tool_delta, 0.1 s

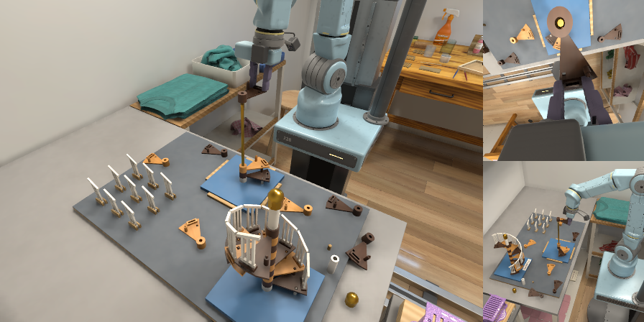R 50 275 621, -7 99 -10, -82 0 58, 25. Base. Camera 566, -1 64 77, 100 1 0

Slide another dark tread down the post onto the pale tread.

R499500510500500500475
